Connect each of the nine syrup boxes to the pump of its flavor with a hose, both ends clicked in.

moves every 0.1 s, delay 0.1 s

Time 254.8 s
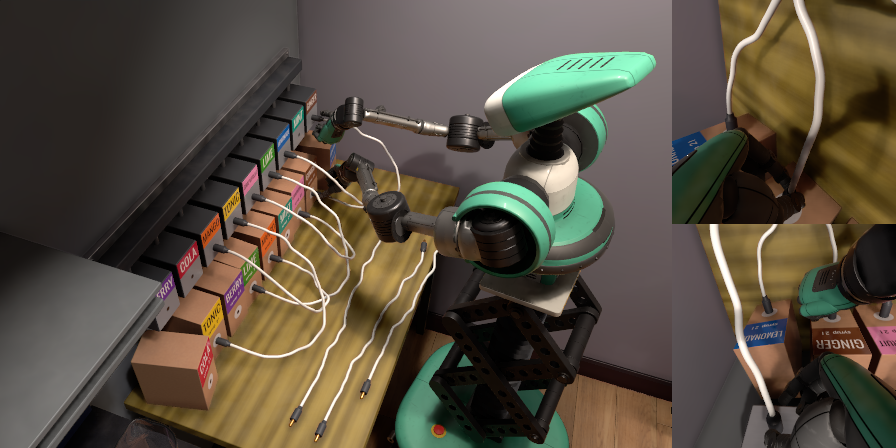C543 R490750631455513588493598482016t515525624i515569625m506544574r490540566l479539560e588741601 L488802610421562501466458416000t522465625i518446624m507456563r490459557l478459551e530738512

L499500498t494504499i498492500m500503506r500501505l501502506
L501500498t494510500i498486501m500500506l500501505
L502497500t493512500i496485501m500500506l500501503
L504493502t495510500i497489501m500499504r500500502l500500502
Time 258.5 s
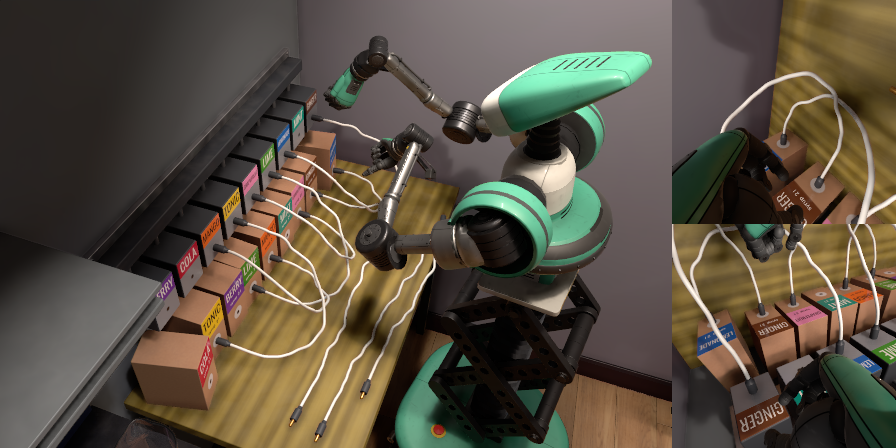C543 R499724625451545575473574438016t515525624i515569625m506544574r490540566l479539560e588736605 L521764590421561498471461412016t515475624i515431625m507457574r490460566l479461560e524747496

R511512487491504504500 L474459465504495499500
R511513487492505504500 L469466461504494499500e482491469
R510513487492505503500 L467473458503494499500e483492465
R510512486493505503500 L465479456503493499500
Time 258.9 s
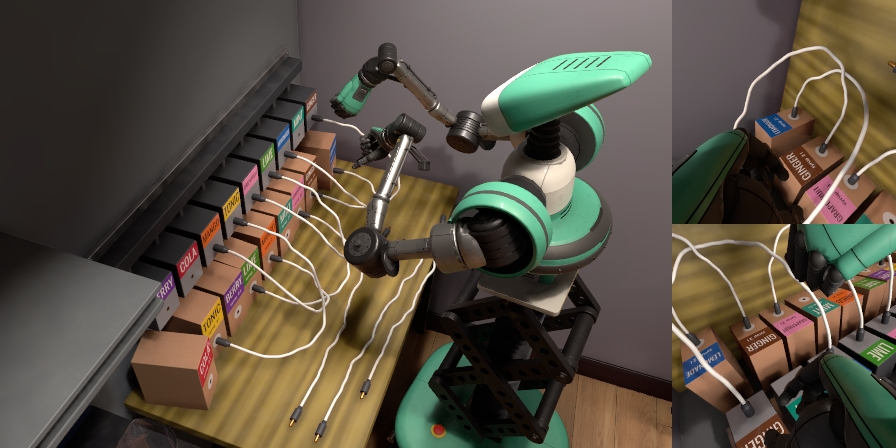C543 R503729620452551571466564431016t515525624i515569625m506544574r490540566l479539560e591743604 L512748576423563498476467409016t515475624i515431625m507457574r490460566l479461560e517744486

R510513487494505503500 L465484455503492499500
R510513488495505503500 L465486454503491500500
R510513489495506503500 L466489453502490500500
R510512489495506503500 L467491453502490500500
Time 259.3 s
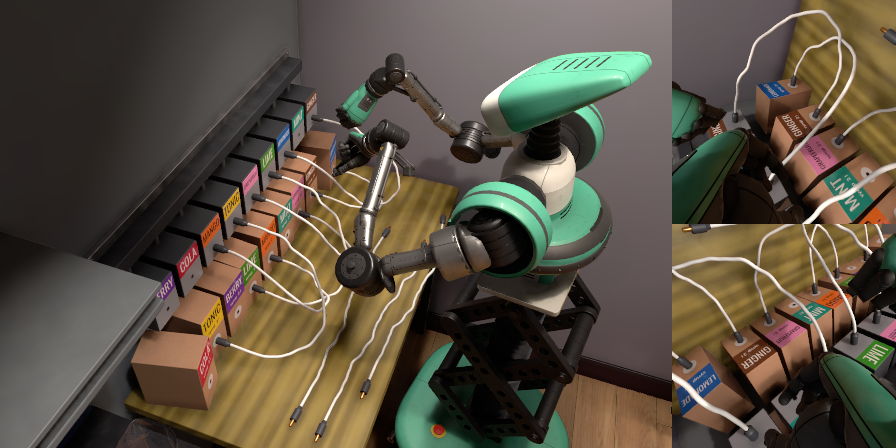C543 R507734614455555570458556429016t515525624i515569625m506544574r490540566l479539560e595750602 L499741558424564493485472405016t515475624i515431625m507457574r490460566l479461560e513743470

R511513489495506502500 L467493452502489500500
R512514490496506502500 L468493452502489500500
R512515491496507503500 L468493451502488500500
R513515492496507503500 L469493451502487500500
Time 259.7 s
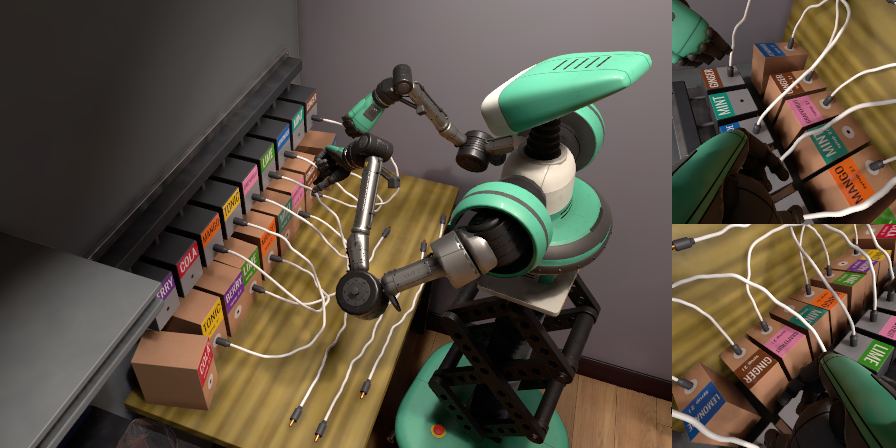C543 R512740610458558570450549429016t515525624i515569625m506544574r490540566l479539560e599756599 L485737538425565485499476403016t515475624i515431625m507457574r490460566l479461560e513741452

R514516493496508503500 L470493451502486500500
R516517493496508503500e517518489 L472492450502486500500
R517518493496509503500 L473491449502485501500
R519519493496510504500 L475492448502484501500
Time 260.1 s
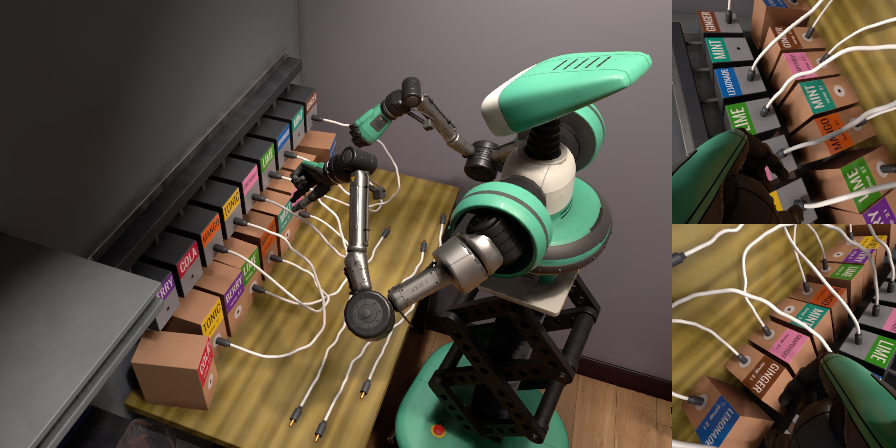C543 R517747607463560571440543432016t515525624i515569625m506544574r490540566l479539560e605763596 L474735518429566474516479404016t515475624i515431625m507457574r490460566l479461560e516737436

R520520493496512504500 L477493448502483501500
R521522493496514504500 L479495447502482501500e517484466
R521523491496516505500 L480498446502482501500e520483466
R521523489496517506500 L483503447502482501500e522480466
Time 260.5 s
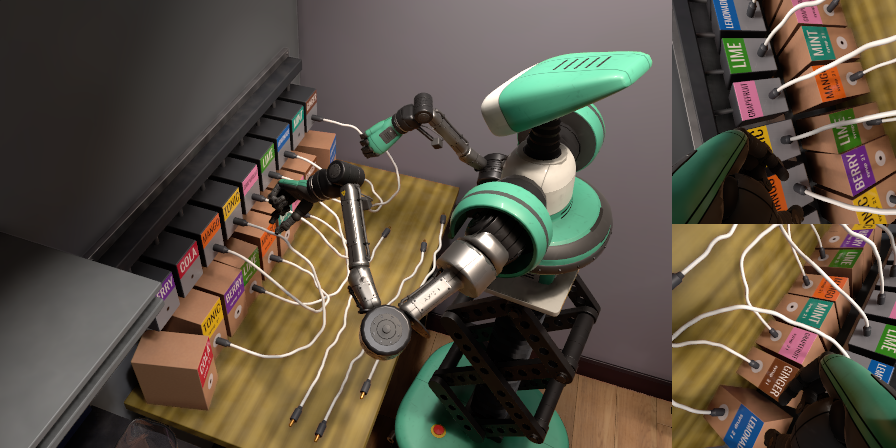C543 R526755604471563572428535441016t515525624i515569625m506544574r490540566l479539560e615770591 L464732496436566460538483409016t515475624i515431625m507457574r490460566l479461560e522731421

R520523487497518505500 L487506451502483502500e523480469
R518522486497519505500 L492510457502485502500e521496480
R516520485498519506500 L495514462502486502500
R514519483498519506500 L497520465502487501500
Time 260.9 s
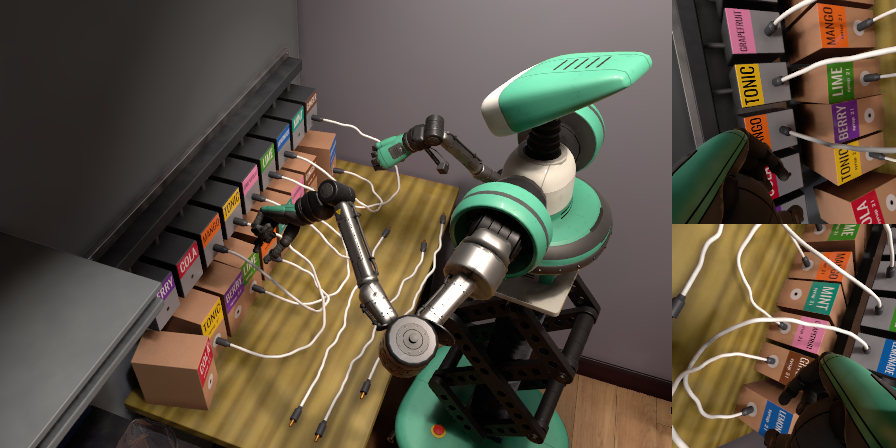C543 R534764599485565575413526459016t515525624i515569625m506544574r490540566l479539560e625776583 L459733476445566449558487420016t515475624i515431625m507457574r490460566l479461560e531725409

R512518482498520505500 L499523467501488502500
R511517481499520505500e508504486 L501526469500489502500
R510516481499520505500e505502492 L504529472500490502500
R509516481500519505500e503503489 L506531474501491501500
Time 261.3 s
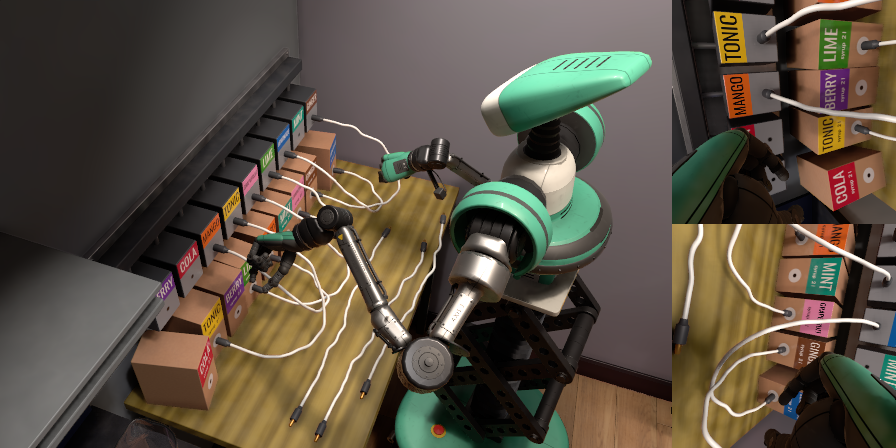C543 R540772592500566575403518484016t515525624i515569625m506544574r490540566l479539560e631780575 L459742463452567442571490430016t515475624i515431625m507457574r490460566l479461560e540738408

R507517481500519505500 L507534475501492501500
R505518481500520505500 L508537474501492502500
R503518481501520505500 L510540474501491502500
R501519482501519505500 L512544474501491502500
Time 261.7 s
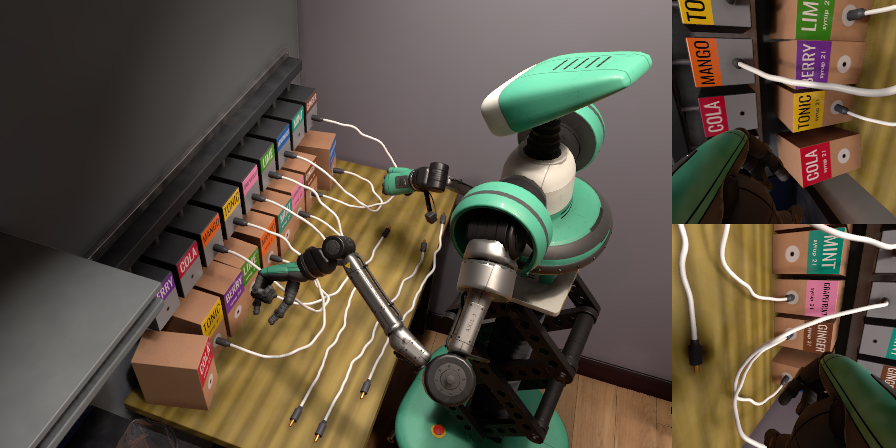C543 R543778586513567573401511507016t515525624i515569625m506544574r490540566l479539560e631781569 L461754454457567439578493438016t515475624i515431625m507457574r490460566l479461560e553749408

R499520483501518505500 L514547474501492502500
R496521486502517504500 L516549474500493502500
R493521489502514503500 L518549474500493502500
R490521494501511502500 L519548474501493502500e540507504
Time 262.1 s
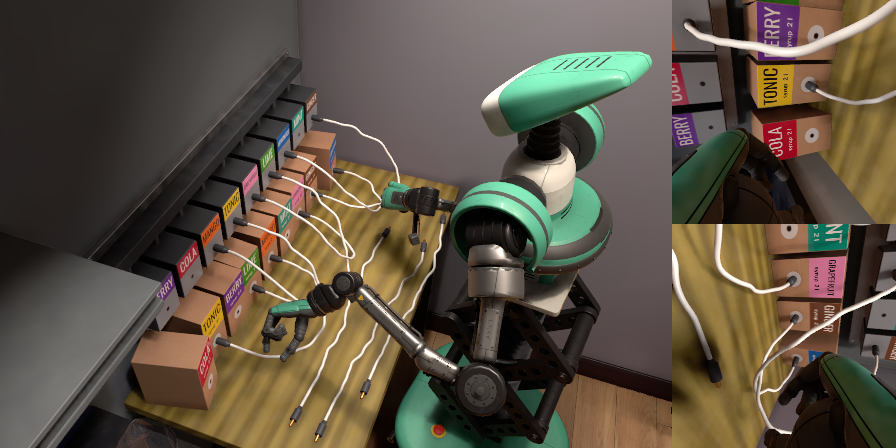C543 R544787578529567568407503536016t515525624i515569625m506544574r490540566l479539560e628781560 L467774442463567435585497448016t515475624i515431625m507457574r490460566l479461560e570756408

R487521497500508502500 L519546475501493502500e536505505
R487518500e488498504 L517538479501494501500
R489514502500502501500e489497513 L513529485500496501500
R494507503e493498512 L508516491
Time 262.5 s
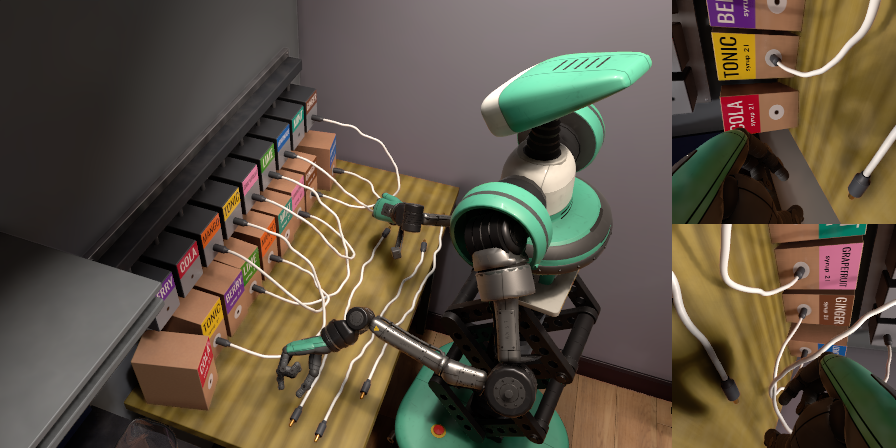C543 R540795576535567565412500547016t515525624i515569625m506544574r490540566l479539560e623781557 L474793432468567433590499457016t515475624i515431625m507457574r490460566l479461560e584758410

R498503502 L503507497
hold
hold
L500499500
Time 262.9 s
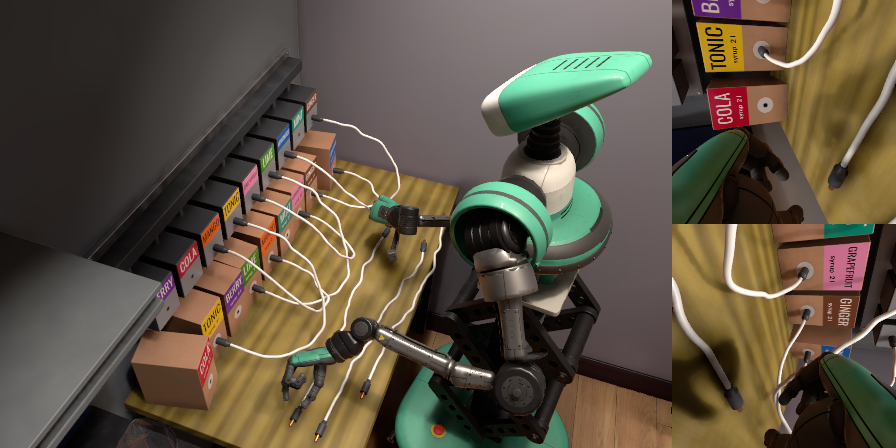C543 R538797576535567565412500548016t515525624i515569625m506544574r490540566l479539560e621780560 L476797429469567432591500458016t515475624i515431625m507457574r490460566l479461560e587759411

hold
hold
L501499500
hold
L500499500
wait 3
R498509503 L502509502
R496520506 L503518504500501500500
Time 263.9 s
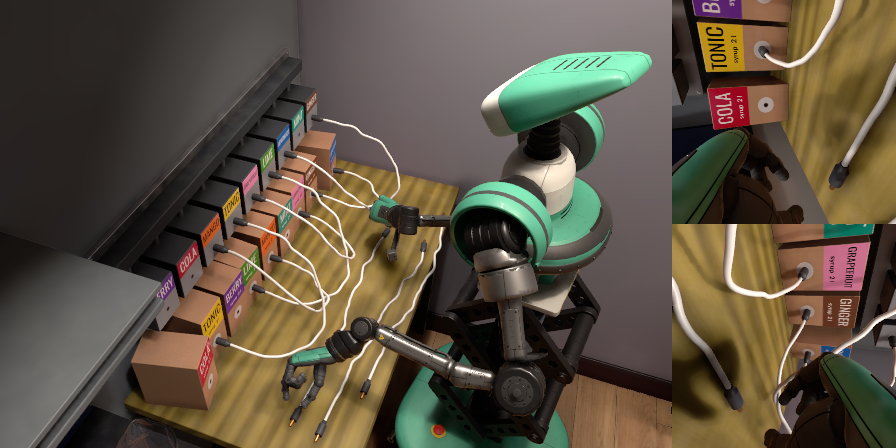C543 R538797576535567565412500547016t515525624i515569625m506544574r490540566l479539560e621780560 L476797429469567432591500458016t515475624i515431625m507457574r490460566l479461560e587759411

R495530508 L503528505500502500500
R496533507 L502530505
R498530504 L502528504
R499523502 L501521502
